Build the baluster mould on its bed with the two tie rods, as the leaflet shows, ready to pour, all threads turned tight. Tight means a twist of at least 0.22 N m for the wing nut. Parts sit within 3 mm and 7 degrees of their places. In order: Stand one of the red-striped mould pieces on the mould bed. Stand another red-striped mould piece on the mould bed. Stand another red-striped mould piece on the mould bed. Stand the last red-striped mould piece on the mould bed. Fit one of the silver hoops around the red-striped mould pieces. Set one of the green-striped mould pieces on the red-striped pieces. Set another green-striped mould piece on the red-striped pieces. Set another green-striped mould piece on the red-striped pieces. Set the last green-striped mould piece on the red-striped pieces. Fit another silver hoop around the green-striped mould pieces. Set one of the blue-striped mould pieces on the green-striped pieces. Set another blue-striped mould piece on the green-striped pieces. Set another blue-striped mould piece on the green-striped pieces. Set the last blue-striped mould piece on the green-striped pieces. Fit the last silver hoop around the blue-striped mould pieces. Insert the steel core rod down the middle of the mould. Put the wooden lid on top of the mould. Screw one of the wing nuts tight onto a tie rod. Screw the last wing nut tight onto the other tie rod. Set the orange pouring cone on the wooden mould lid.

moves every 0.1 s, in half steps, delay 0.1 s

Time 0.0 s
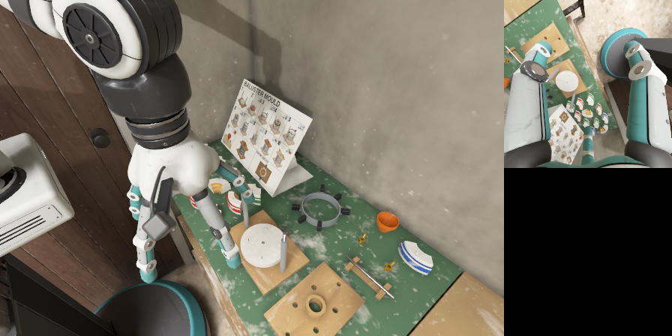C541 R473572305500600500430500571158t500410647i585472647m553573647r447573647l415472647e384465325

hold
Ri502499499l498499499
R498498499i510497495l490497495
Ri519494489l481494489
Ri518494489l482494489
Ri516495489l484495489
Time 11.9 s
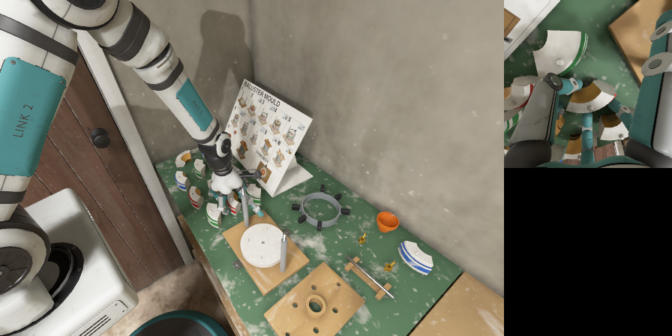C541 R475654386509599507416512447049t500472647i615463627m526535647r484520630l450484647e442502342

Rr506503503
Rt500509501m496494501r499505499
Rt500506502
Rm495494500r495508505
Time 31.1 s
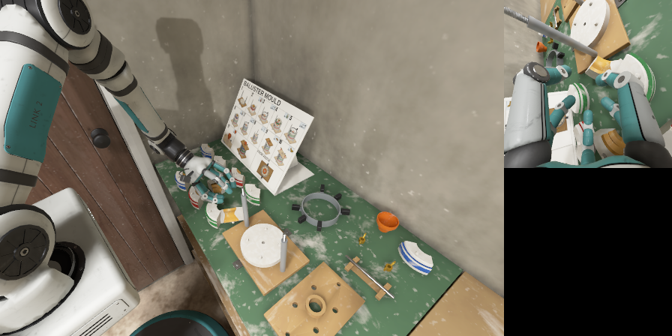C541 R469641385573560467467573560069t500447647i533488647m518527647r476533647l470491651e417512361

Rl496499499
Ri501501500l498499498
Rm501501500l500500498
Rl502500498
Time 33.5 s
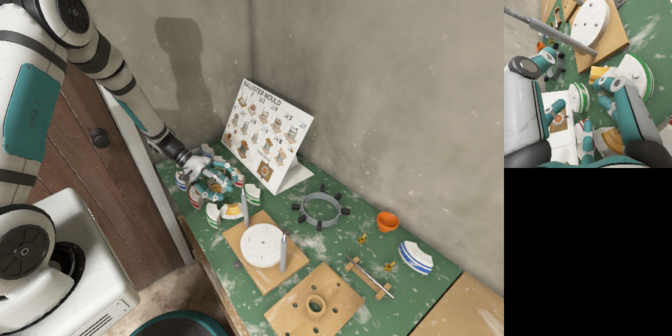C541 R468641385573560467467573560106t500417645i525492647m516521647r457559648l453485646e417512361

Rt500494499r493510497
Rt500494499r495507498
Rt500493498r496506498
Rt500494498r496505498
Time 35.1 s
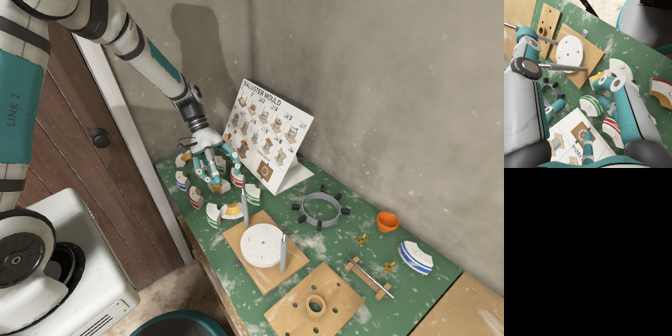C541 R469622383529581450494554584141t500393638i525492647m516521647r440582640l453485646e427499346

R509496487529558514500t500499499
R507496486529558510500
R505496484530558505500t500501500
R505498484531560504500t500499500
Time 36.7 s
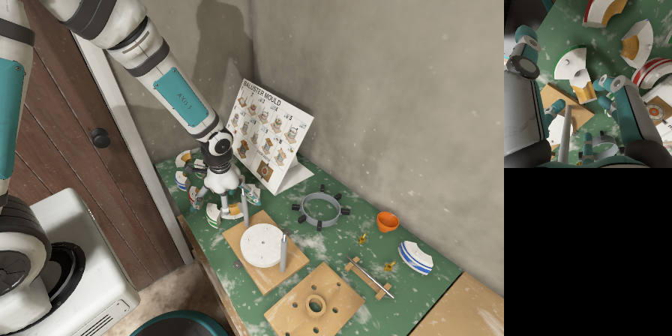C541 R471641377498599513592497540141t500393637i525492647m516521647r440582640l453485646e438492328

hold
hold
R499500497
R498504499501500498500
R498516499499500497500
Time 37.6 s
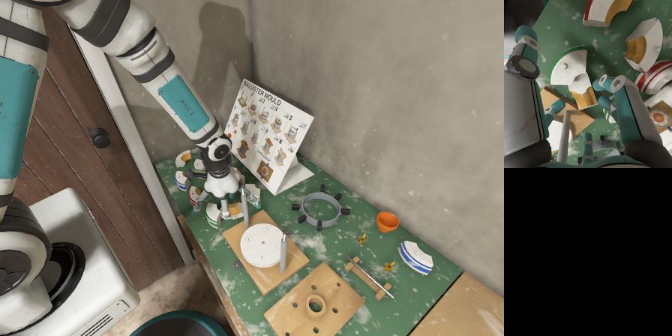C541 R471646378499599513592496540141t500393637i525492647m516521647r440582640l453485646e441495332

R500530500
R500520500
R501510498
hold
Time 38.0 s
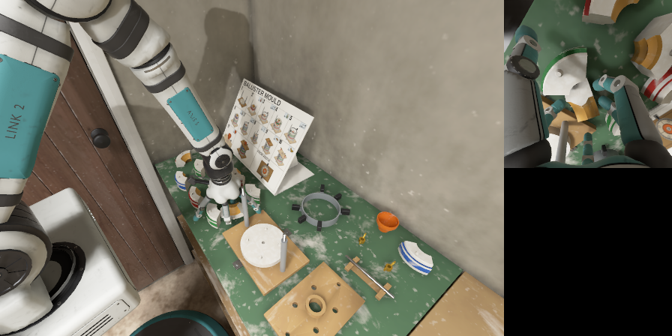C541 R471653378499599513592496540141t500393637i525492647m516521647r440582640l453485646e444499336

hold
hold
Ri495502500m497495500l507502501
hold
Ri495502500m497495500l507502501
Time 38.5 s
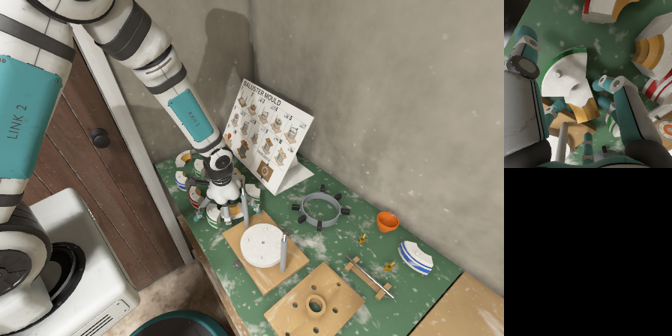C541 R471654378499599513592495540140t500393637i523493647m514520647r440582640l456486647e444499336

Ri495501500m496496500l508503500
Ri494501500m496496500l509503499
Ri494502499m496495500l509503499
Ri494501499l510503498
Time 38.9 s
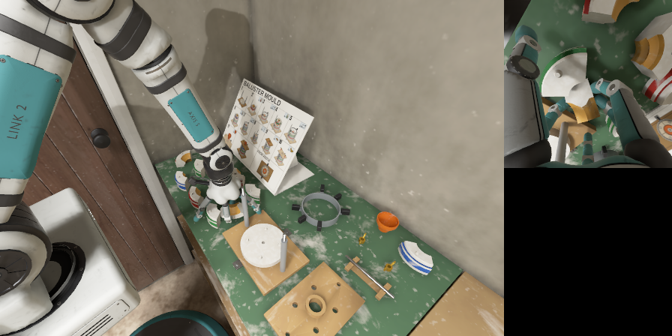C541 R471654378499599513592495540136t500392637i519494648m511515648r440582640l462488648e444499336

Ri493501499m496496500l511504497
Rm495494498l512504496
Ri491501497m493493496
Ri487502494m491492494
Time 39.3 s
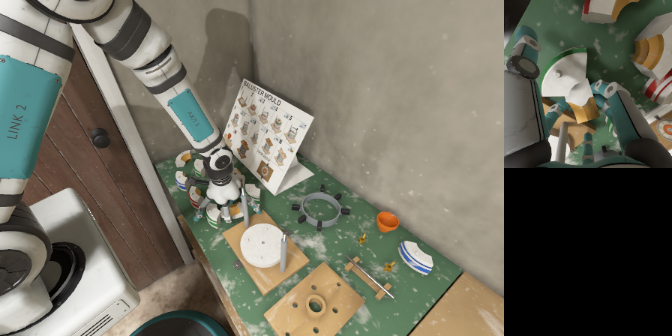C541 R471653378499599513592495540135t500392637i517495649m511514649r440582640l463488648e444499336

Ri488501494
hold
R502496501
R506494506
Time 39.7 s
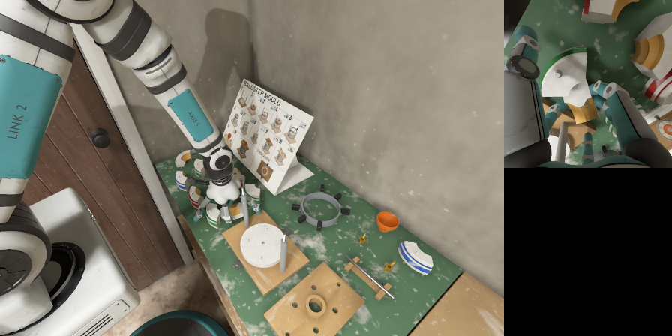C541 R471654378499599513592495540134t500392637i515494648m509513648r440582640l460488648e444499336

R509490508
R509486508
R505482503
R500478500496498499500
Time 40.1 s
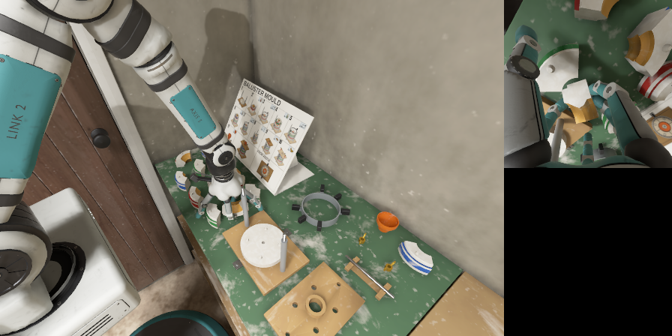C541 R473652380499599513592495540134t500392637i514495648m508513648r440582640l460487648e444499336

R498468499484496499500
R500462500472494499500
R502472501460492495500
R503486499449490493500
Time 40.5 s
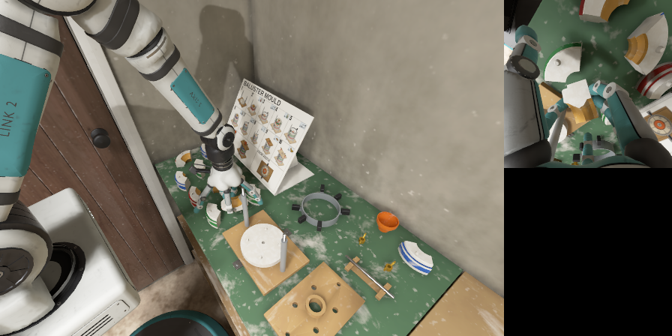C541 R472645380500600499590501543134t500392637i514495648m508512648r440582640l460487648e440497336

R504494501445490493500
R503498502443490491500
R500502500443490491500
R500508500446490491500
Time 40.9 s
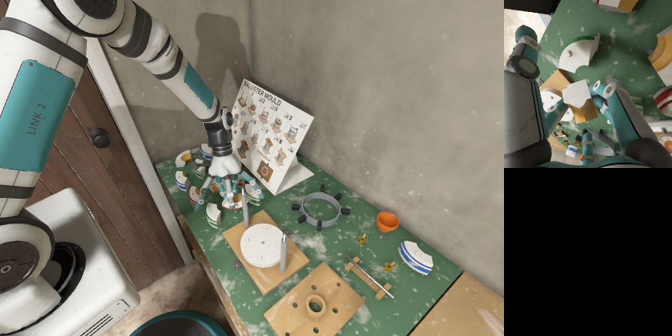C541 R473644380507591460587514547134t500392637i514495648m508512648r440582640l460487648e439505347

R501524498451492491500
R499536497456492490500
R499532497471494493500
R499520497486496496500
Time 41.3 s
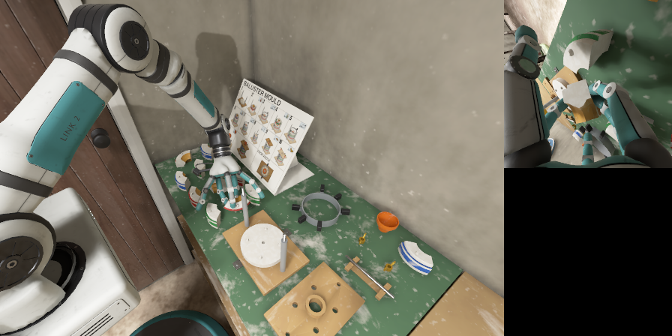C541 R474649379516571432585525546134t500392637i514495648m508512648r440582640l460488648e439523362

R501508496
R499502494498500499500
R499498497
hold
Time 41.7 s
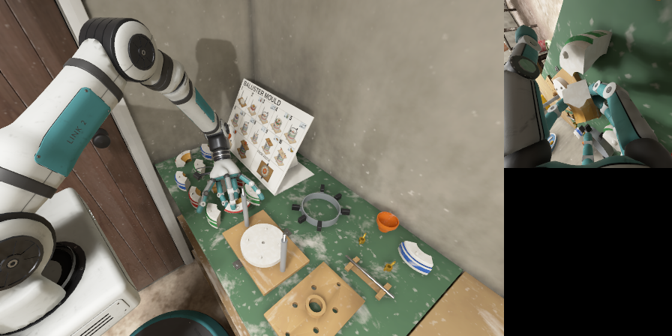C541 R474651379517568429585525545134t500392637i514495648m508512648r440582640l460488648e439528365

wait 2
R499502497
R499506497
R501512496
R502514494
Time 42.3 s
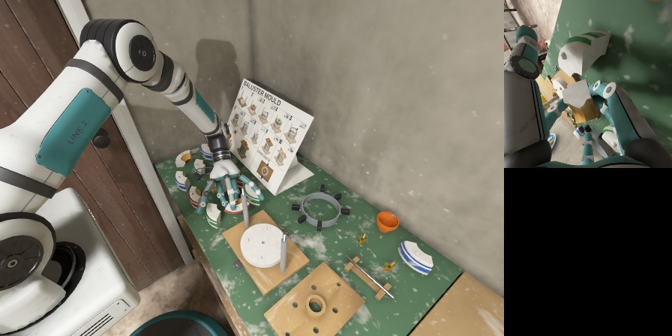C541 R474652379517568429585525545134t500392637i514495648m508512648r440582640l460488648e439529366

R502514494
R501508496
R499504497
hold
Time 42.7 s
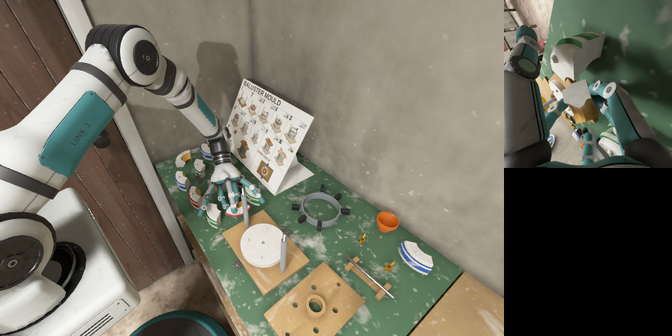C541 R474655378517568429585525545134t500392637i514494648m508512648r440582640l460487648e439531366

hold
Ri503501499m503502500l493498500
Ri506501500m505504500l491497500
Rm505503500l490497500
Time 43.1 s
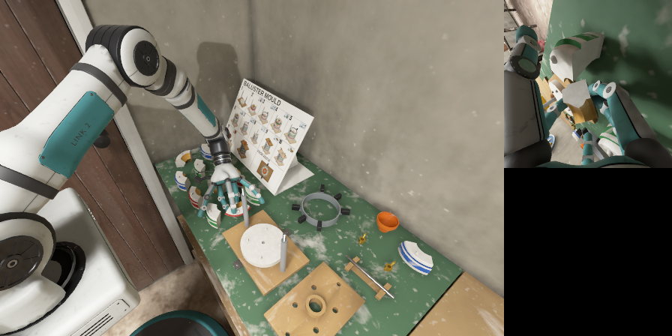C541 R474656379517568429586525545133t500392637i514495647m508512647r440582640l459487648e439531366

Ri502500500m502502500
Ri500499500m501501500l499500500
Ri498499500m499500500l503501500
Rm499499501
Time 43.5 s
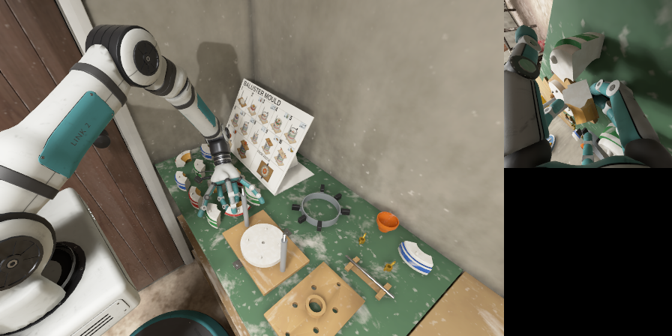C541 R474655378517568429585525545135t500392637i517495647m511514646r440582640l450484648e439531366

Rm498498501
Rm498498501
hold
Rm500500499
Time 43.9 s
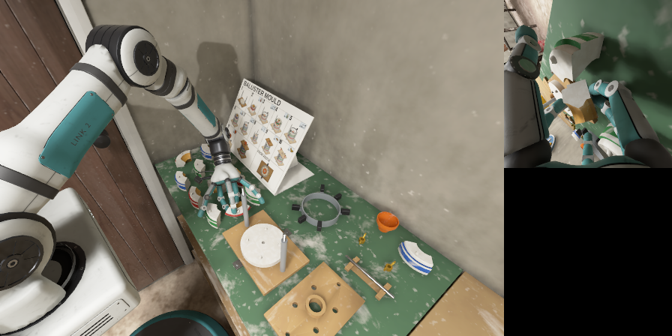C541 R474656379517568429585525545134t500392637i516495647m509513648r440582640l453485648e439531366

hold
Rm501501499
R500498500
R498498503
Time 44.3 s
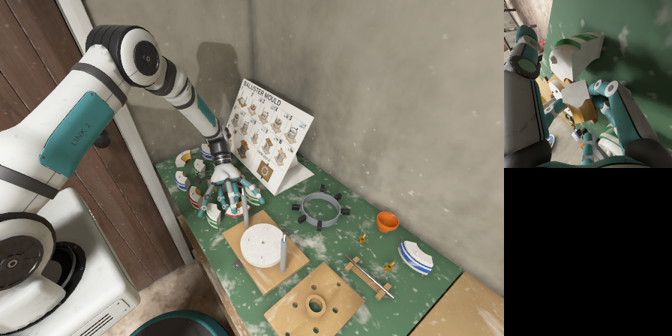C541 R474656378517568429585525545134t500392637i516495647m509512647r440582640l453485648e439531366

R497498505
R498498506
R498496506
R498496506
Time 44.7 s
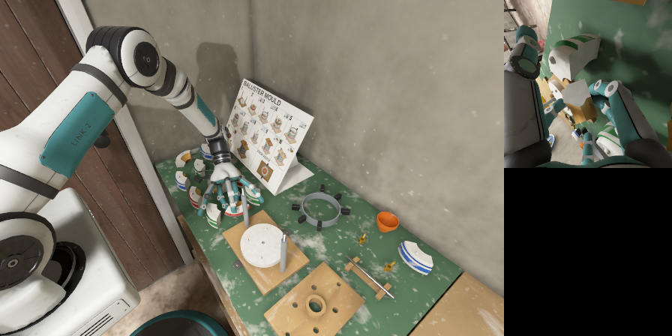C541 R474656380517568429585526545134t500392637i516495647m509513646r440582640l453485648e439532367

R498494506
R498492506
R497488508
R496484509
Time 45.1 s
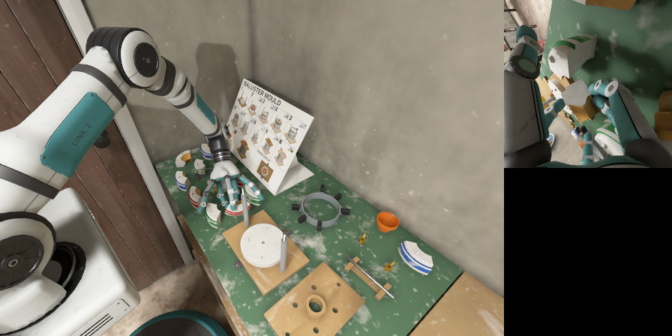C541 R473655382517568429585525545134t500392637i516495647m509513646r440582640l453485648e438532367

R496480514
R496476517
R495472518i500501500l500500499
R495470516l499500499
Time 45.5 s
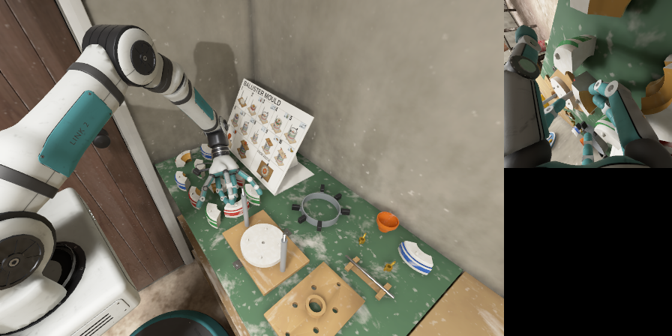C541 R472651385517568429585525545134t500392637i516494647m510513647r440582640l453485648e437531367

R497476512l499499499
R497482508
R499490502
Rl499500499
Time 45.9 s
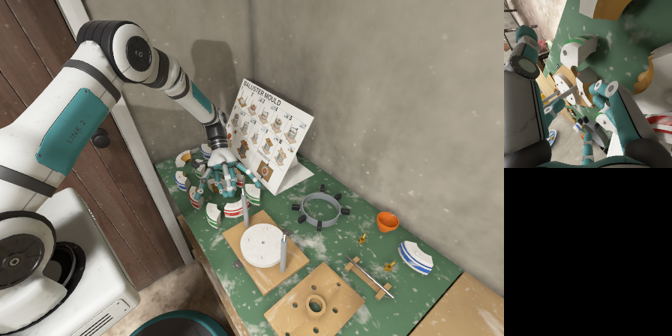C541 R471646388517568429586525545134t500392637i516495647m510513647r440582640l452484647e436529367

hold
R501498498
hold
R499498497
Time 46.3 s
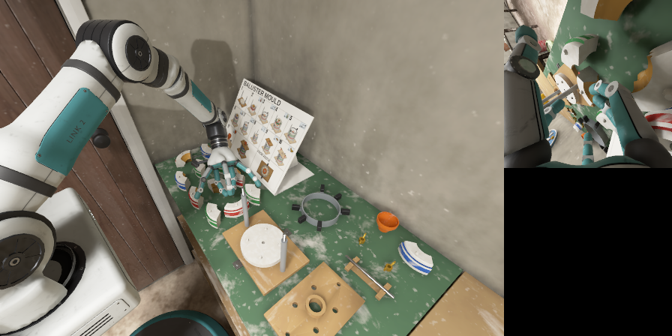C541 R472646389517568429585525545134t500392637i516495647m510513647r440582640l452484646e436529367

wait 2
R501490496504504498500
R502478494507510493500
R505450492518522483500
R507422490528534473500
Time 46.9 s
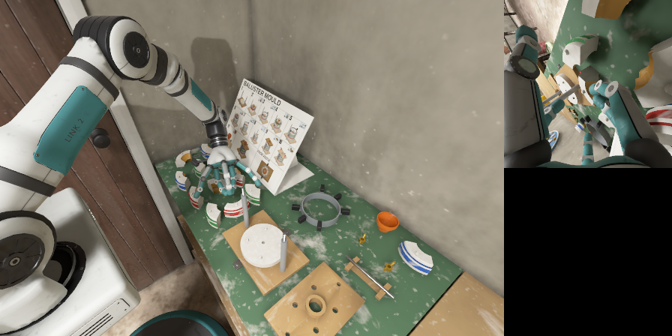C541 R472644388516570430588522543134t500392637i516495647m510513647r440582640l452484646e436527366

R507402486535548465500
R508398484539556463500
R511414483539558466500
R509438482539560470500
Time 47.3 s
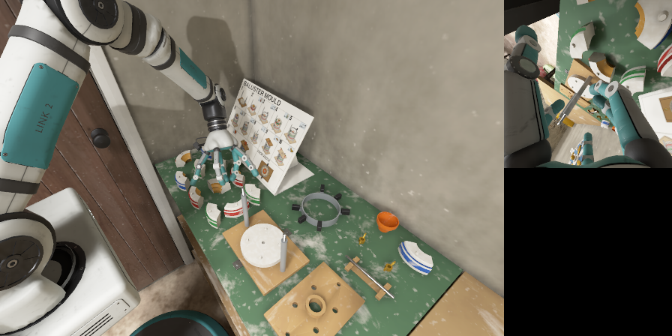C541 R473626386514582444599493514134t500392637i516495647m510513647r440582640l452484646e434507352

R509466482536564474500
R510488485537566476500
R511508483535566480500
R509524482534568484500
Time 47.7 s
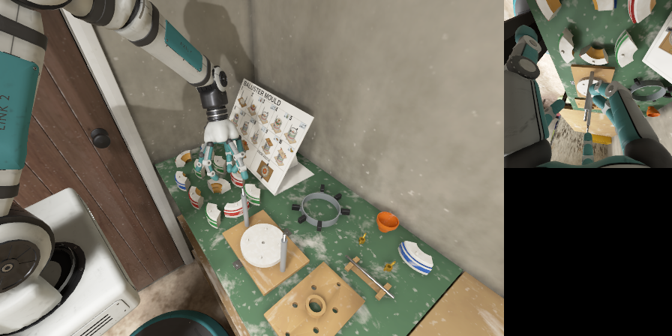C541 R475618384510592463590476464134t500392637i516495647m510513647r440582640l451484646e432495338

R509554482534568489500
R508578484533566490500
R507588486528554494500
R505582489520538499500
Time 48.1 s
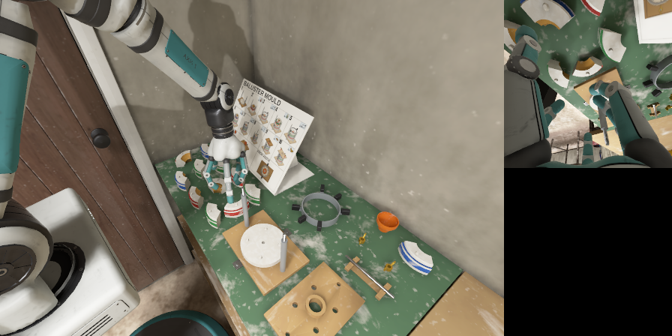C541 R477629381506598483558483420134t500392637i516495647m510513647r440582640l451484646e435493333

R503556492510520499500
R501530496504508498500
hold
R498500496
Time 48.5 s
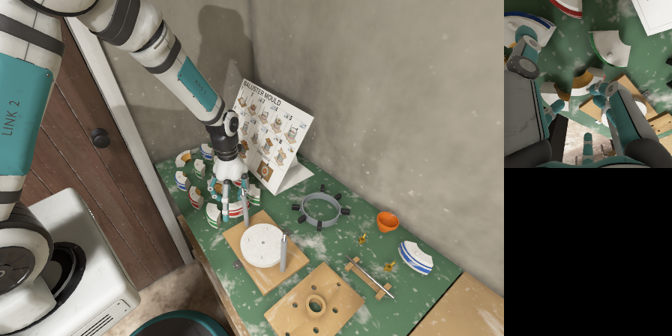C541 R478642380504599491542490410134t500392637i516495647m510513647r440582640l451484646e440498337

R499498497
hold
hold
hold
Rt500517509i505498500m503505500r508490506l488496500
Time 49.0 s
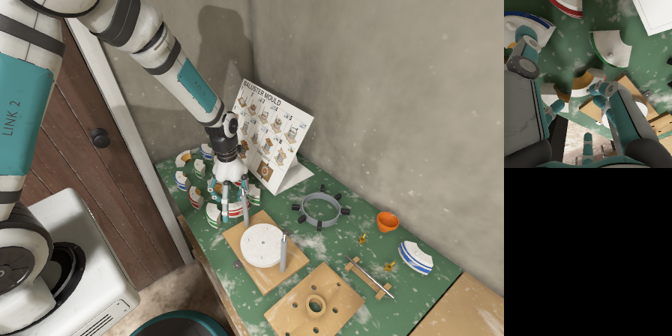C541 R478642380505599491542490410134t500392637i516495647m510513647r440582640l451484646e440498337

Rt500523511
Rt500524510i512496505m503505500r508489506l487496500
Rt500525507i512496504m503504500r508489505l487496499
Rt500525505i512496504m504504499r508489504l487496499
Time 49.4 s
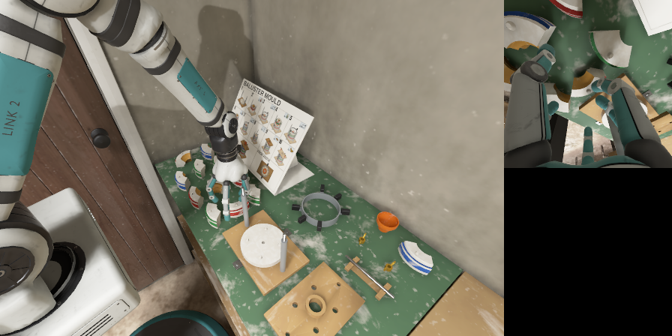C541 R478642380505599491542490410113t500417649i524492649m513518646r448572646l439480647e440498337

Rt500525503i513496503m504504500r508489504l487496498
Rt500525500i513496503m503505499r508489503l487496497
Rt500525498i513496502m504506500r508489502l488496497
Rt500521496i513495501m504506500r508489501l488496496
